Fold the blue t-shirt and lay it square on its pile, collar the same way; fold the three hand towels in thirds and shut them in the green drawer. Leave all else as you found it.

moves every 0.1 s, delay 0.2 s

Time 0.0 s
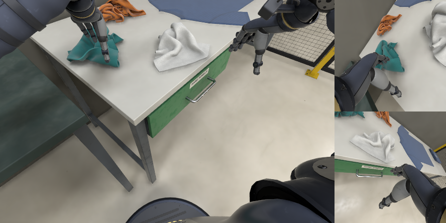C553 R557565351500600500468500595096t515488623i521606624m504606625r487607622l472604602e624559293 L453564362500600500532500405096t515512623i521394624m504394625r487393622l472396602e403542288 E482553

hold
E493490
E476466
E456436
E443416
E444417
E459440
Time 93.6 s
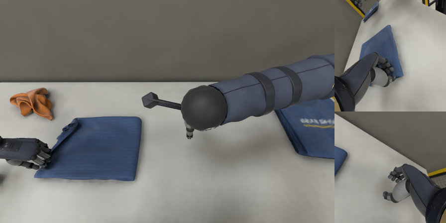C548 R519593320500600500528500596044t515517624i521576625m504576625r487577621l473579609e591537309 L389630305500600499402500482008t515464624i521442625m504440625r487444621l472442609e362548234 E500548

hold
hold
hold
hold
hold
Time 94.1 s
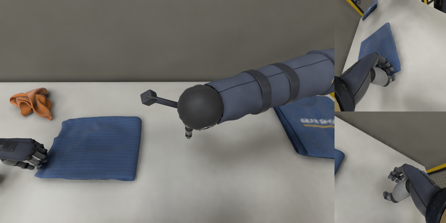C549 R519593320500600501532500595044t515517624i521576625m504576625r487577621l473579609e589535309 L386631305498600499402498482010t515466624i521441625m504440625r487440621l473438609e362548234 E500548

hold
hold
R500500500500504500500t500495500i500505500m500505500r500505500l500505500e496496501 L498497500t500504500i500496500m500496500r500496500l500496500
R499500500500508500500t500491500i500509500m500509500r500509500l501506500e491491502 L495494500t500513500i500488500m500488500r501490500l500490500
R498499500500511500500e486486502 L493490501t500520500i500480500m500483500r501483500l498481500
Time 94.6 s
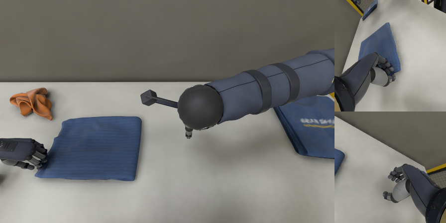C549 R519593320500600501532500595044t515517624i521576625m504576625r487577621l473579609e589535309 L386631305498600499402498482010t515466625i521440625m504440625r487440621l473438609e362548234 E500548

R497500499500513500500e482482502 L493488502t500522500i500478500m500479500r500480500l499479500
R497500500500514500500l500501500e482483502 L495487503500500501500r500484500l500485500
R497500500500515500500l500501500e480483501 L497486504i500493500
R496500500499514499500l500501500e480482500 L498485504l501498500
R495501500499512499500l500502500e480483499 L500485506500499500500
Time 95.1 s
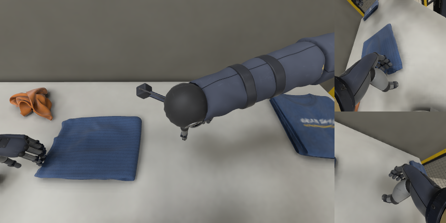C549 R518593320500600501551500586062t515509624i521585625m504585625r487586621l473585609e582528311 L383625306498600499402498482057t515489625i521416625m504417625r487417622l471414610e362547233 E500548

R494501500500508500500e484487499 L503483512501497500500
R493502500l499502500e488492500 L506480519501496499500
R493504500500502500500e489498502 L509478526500495499500
R492505500e489502503 L512477533500495499500
R490506500500501500500e488503503 L515478538500495499500
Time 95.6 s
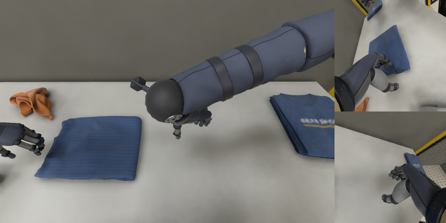C548 R515593320500600500566500575062t515508624i521585625m504585625r487586621l473588609e573520310 L384616312498600500402498478062t515492625i521414625m504415625r488414622l472412610e362547235 E500548

R488507500500501500500 L517479540500494499500
R488507500500502500500 L518483539500495499500
R488506500 L519487536501495499500
R486505500500501501500 L520493532500495499500
R485505500501501501500 L521497528499496500500
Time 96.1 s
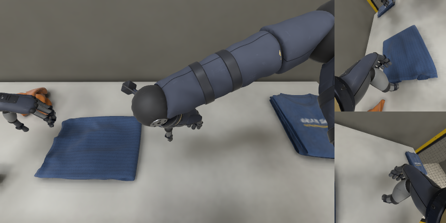C549 R509597320501600500568500573062t515508624i521585625m504585625r487586621l472588609e565522312 L392605332500600499405500469062t515492625i521414625m504415625r488414622l472412610e364556250 E500548

R483506501501501501500 L523499526499496500500
R481506502501500502500 L525500525499496499500
R479505503502500502500 L527501524498496499500
R478505504e481511503 L530500524498497499500
R476505505501500501500e481519504 L532501523499497499500
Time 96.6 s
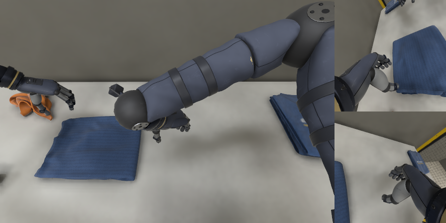C549 R499600320498600502569500572062t515508624i521585625m504585625r487586621l472588609e554525314 L406603349502600497408501460062t515492625i521414625m504415625r488414622l472412610e371564268 E500548

R474505505502500502500e481525504 L533501522499496499500
R472506505e481529504 L535502520498496499500e515502524
R470506506501500502500e479531502 L537502520498496499500
R469506507502501502500e478529500 L539503519499496499500
R470505507 L539503517499497499500
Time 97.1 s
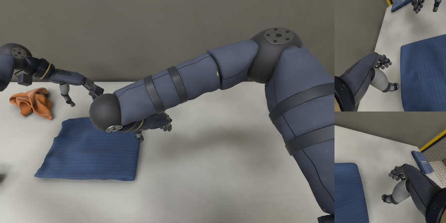C549 R486603323497600504570499572062t515508624i521585625m504585625r487586621l472588609e546536315 L422603360504600493411500455062t515492625i521414625m504415625r488414622l472412610e377566279 E500548

R475504505501500501500 L532502513499497500500
R482503503501500502500 L522502508
R491501502 L511500504500499499500
L504500501
hold
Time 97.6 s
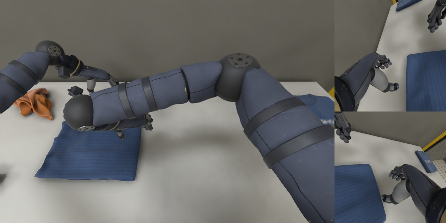C549 R471606326494600506570500571062t515508624i521585625m504585625r487586621l472588609e534545314 L440605368505599491414500449062t515492625i521414625m504415625r488414622l472412610e386568290 E500548

hold
hold
B500500496
B499500490
B498500483
B497500476
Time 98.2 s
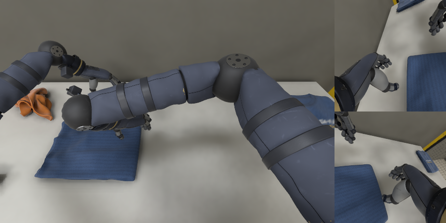C549 R471606327494600506570500571062t515508624i521585625m504585625r487586621l472588609e534545314 L441605368506599491414501449062t515492625i521414625m504415625r488414622l472412610e387568291 E500548

L502499500 B497500468
R501500500 B496500462
B495500456
L501500500 B495500450
R501500499 B494500444
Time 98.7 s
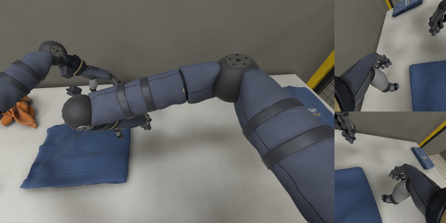C549 R471606327494600506570500571062t515508624i521585625m504585625r487586621l472588609e534545314 L441605368506599491414501449062t515492625i521414625m504415625r488414622l472412610e387568291 E500548

B493500439
B493500435
R501499499 B493500431
L501500500 B492501427
B492501423
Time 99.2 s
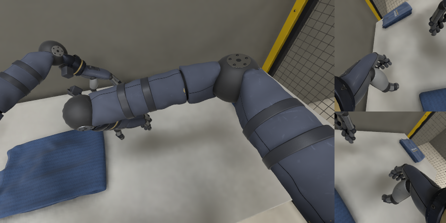C549 R471606327494600506570500571062t515508624i521585625m504585625r487586621l472588609e534545314 L441605368506599491414501449062t515492625i521414625m504415625r488414622l472412610e387568291 E500548

R501500500 B492501421
B491501419
B491501418
B491501417
B491501417
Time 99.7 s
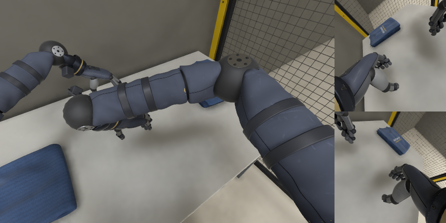C549 R471606327494600506570500571062t515508624i521585625m504585625r487586621l472588609e537545312 L441606368506599491414501449062t515492625i521414625m504415625r488414622l472412610e389568294 E500548

B491501417
B492501418
B492501420
B492501423
B492501426
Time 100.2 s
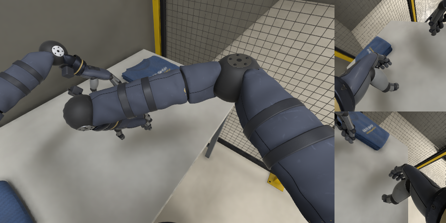C549 R471606327494600506570500571062t515508624i521585625m504585625r487586621l472588609e534545314 L441606369506599491414501449062t515492625i521414625m504415625r488414622l472412610e387568291 E500548

B492501429
B493501433
B494501437
B494501442
B494501447
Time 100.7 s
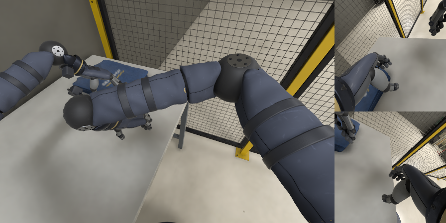C549 R471606327494600506570500571062t515508624i521585625m504585625r487586621l472588609e534545314 L441605369506599491414500449062t515492625i521414625m504415625r488414622l472412610e387568291 E500548

R499499499 B495501453
L499499499 B496500459
B497500466
B497500472
L499500500 B498500478
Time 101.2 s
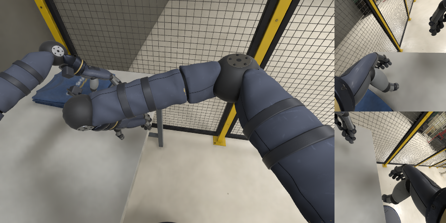C548 R471606327494600506570500571062t515508624i521585625m504585625r487586621l472588609e534545314 L441605369506599491414500449062t515492625i521414625m504415625r488414622l472412610e387568291 E500548

B499500485
R499500499 L499500499 B499500493
B496500498
B486500500
B472500501
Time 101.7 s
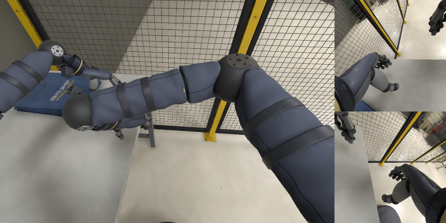C549 R471606326494600506570500571062t515508624i521585625m504585625r487586621l472588609e534545314 L441605368506599491414500449062t515492625i521414625m504415625r488414622l472412610e387568290 E500548

B460500503
B450500503
B443500503
B440500502
B441500502
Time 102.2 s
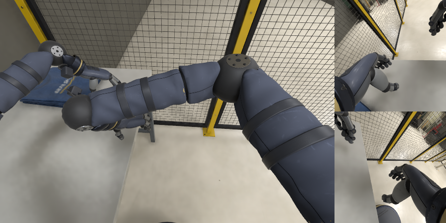C549 R471606326494600506570500571062t515508624i521585625m504585625r487586621l472588609e534545314 L441606368506599491414500449062t515492625i521414625m504415625r488414622l472412610e387568290 E500548

B444500501
B451500501
B461500500
B473500500
B487500500
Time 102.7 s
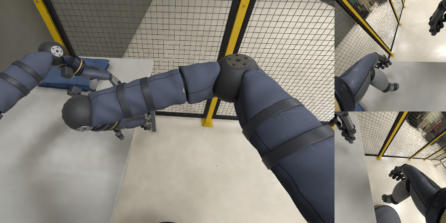C548 R471606327494600506570500571062t515508624i521585625m504585625r487586621l472588609e534545315 L441605369506599491414501449062t515492625i521414625m504415625r488414622l472412610e387568291 E500548

B497500503
B500500510
B500500521
R499499498 L498499498 B501500532
B501500542
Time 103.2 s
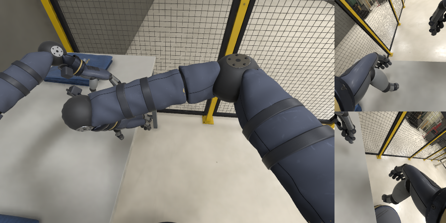C549 R471606326494600506570500571062t515508624i521585625m504585625r487586621l472588609e532545313 L441606368506599491414500449062t515492625i521414625m504415625r488414622l472412610e386568288 E500548

B500500551
L499500500 B500500559
R499500499 B500500566
B500500571
B499500575
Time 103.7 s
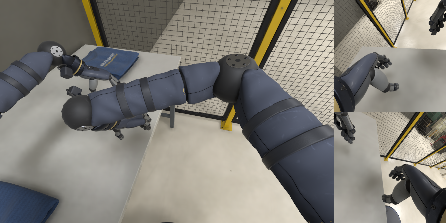C549 R470606326494600506570500571062t515508624i521585625m504585625r487586621l472588609e531545314 L440606368506599491414500449062t515492625i521414625m504415625r488414622l472412610e384568287 E500548

B499500577
B500500578
B500500578
L500500500 B500500576
B500500573
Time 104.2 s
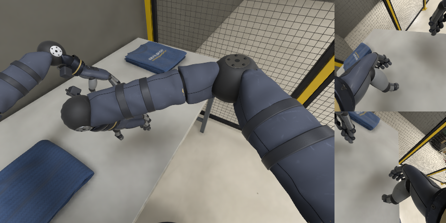C549 R470606326494600506570500571062t515508624i521585625m504585625r487586621l472588609e533545314 L440605368506599491414501449062t515492625i521414625m504415625r488414622l472412610e387568290 E500548

B500500568
B500500561
B500500553
L502500500 B500500545
B500500536
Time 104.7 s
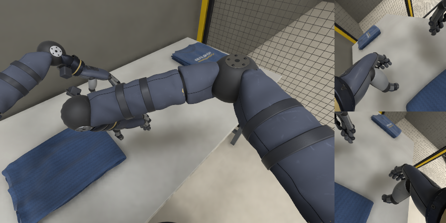C548 R470606326494600506570500571062t515508624i521585625m504585625r487586621l472588609e534545314 L440605368506599491414501449062t515492625i521414625m504415625r488414622l472412610e387568290 E500548

B500500525
R502500501 B499500515
L502500501
hold
hold
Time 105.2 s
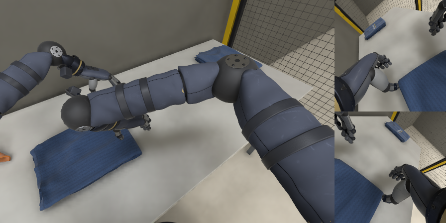C549 R471606326494600506570500571062t515508624i521585625m504585625r487586621l472588609e534545314 L440606368506599491414501449062t515492625i521414625m504415625r488414622l472412610e387568290 E500548

hold
hold
hold
R500505499t500501500i500499500r500496500l500496500 L501505499t500496500i500504500m500504500r500504500l500503500
R501511499t501508500i500495500m500498500e501515501 L501512499500500501500t500491500m500502500l500504500
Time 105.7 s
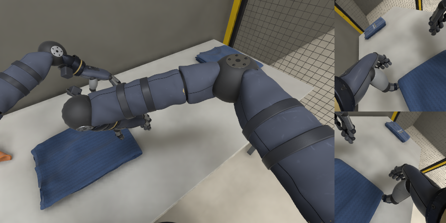C549 R471606326494600506570500571062t515508624i521585625m504585625r487586621l472588609e534545314 L441606368506599491414501449062t515492625i521414625m504415625r488414622l472412610e387568290 E500548

R500518499499500501500t500504500i500496500m500497500r500497500e504524501 L500518499499500502500t500497500i500503500m500503500r500503500l500501500e500502499
R500522500499500502500t500508500i500496500l500499500e504528501 L501522499t500491499i500505500m500503500l500501499e502508499
R500523499499499502500t501516499i500492500m500495500e505527500 L501523498499500501500t500502500i500501500m500501500
R501523499t500499500i500500501m500499500e504523499 L501523498499500502500t500502500
R501523499500500501500t500494500i500502500e503523498 L500524499
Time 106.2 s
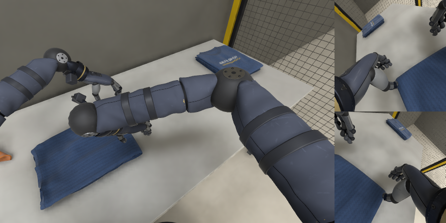C549 R471613326492600505570502571053t515514624i521581625m504583625r487582621l472584609e535554314 L441613368504599490414499449052t515486625i521419625m504418625r488418622l472415610e387570290 E500548

R500523499500500501500e502527496 L500523499500500501500
R500523499499500501500e503528495 L500524499499500501500
R500522499e504525495 L500522500
R500518499500500501500e502518496 L500518499
R500512499 L501512499500500501500
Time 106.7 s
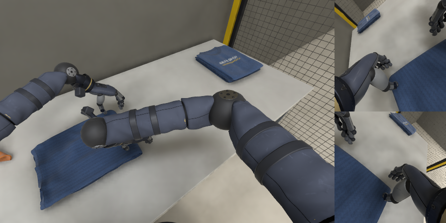C549 R471627326490599503570505571054t515513624i521581625m504582625r487582621l472584609e537571312 L441627367502599488414496449053t515487624i521419625m504419625r488418622l472416609e389576290 E500548

R500506500 L500506500
L500502500
hold
hold
hold
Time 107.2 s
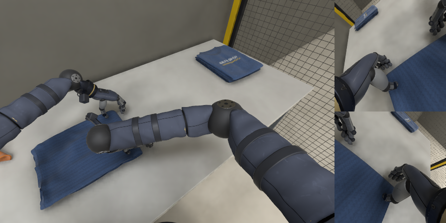C549 R471632326490599503570505571054t515513624i521581625m504582625r487582621l472584609e537573311 L441632367501599488414495449053t515488624i521419625m504419625r488418622l472416609e390577290 E500548

R500501499 L500501499
hold
R500501500 L500502500
R500501500
R500502500 L500502499
hold
R500501500 L500501500
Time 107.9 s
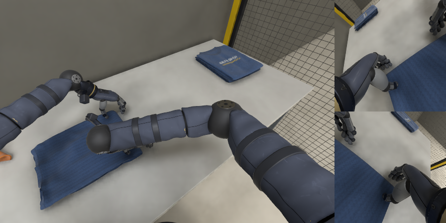C549 R470632325490599503570505571054t515513624i521581625m504582625r487582621l472584609e537574311 L441632367501599488414495449054t515488624i521419625m504419625r488418622l472416609e390578290 E500548

L500501500
R500501500 L501502500
R500501500
R500501500 L500502499
R500501500
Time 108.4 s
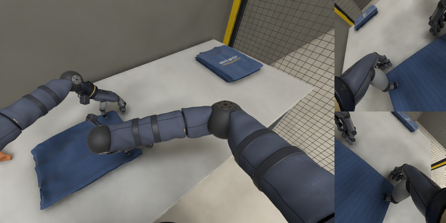C549 R470633326490599503570505571054t515513624i521581625m504582625r487582621l472584609e536574311 L441633367501599488414495449054t515488624i521419625m504419625r488418622l472416609e390578290 E500548

R500502500 L500502500
hold
Rt500499501
hold
hold
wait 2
